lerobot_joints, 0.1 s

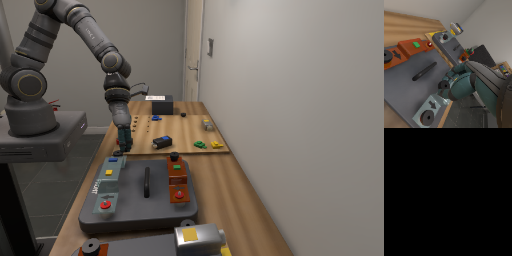R joints -44 26 -74 121 -12 32 68, 393 -224 127, -1 1 -100, 13 -99 -1, 20, tips 13 23 104, 20 54 105, 6 56 105. Torso joints 577. Base. Camera 484 -784 424, 14 91 -40, 99 -13 5
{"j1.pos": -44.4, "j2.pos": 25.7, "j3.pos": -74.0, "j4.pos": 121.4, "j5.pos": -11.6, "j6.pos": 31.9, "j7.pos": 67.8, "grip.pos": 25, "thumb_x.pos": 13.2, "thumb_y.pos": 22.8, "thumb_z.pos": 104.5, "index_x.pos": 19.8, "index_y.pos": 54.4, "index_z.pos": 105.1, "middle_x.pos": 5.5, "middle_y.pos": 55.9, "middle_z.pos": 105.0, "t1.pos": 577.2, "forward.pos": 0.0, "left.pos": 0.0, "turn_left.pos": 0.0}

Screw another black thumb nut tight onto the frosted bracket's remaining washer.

{"j1.pos": -19.3, "j2.pos": 16.7, "j3.pos": -60.7, "j4.pos": 120.6, "j5.pos": -11.3, "j6.pos": 19.2, "j7.pos": 41.2, "grip.pos": 7, "thumb_x.pos": 14.1, "thumb_y.pos": 34.4, "thumb_z.pos": 101.3, "index_x.pos": 19.0, "index_y.pos": 48.6, "index_z.pos": 104.1, "middle_x.pos": 5.4, "middle_y.pos": 49.9, "middle_z.pos": 102.9, "t1.pos": 577.2, "forward.pos": 0.0, "left.pos": -0.1, "turn_left.pos": 0.0}
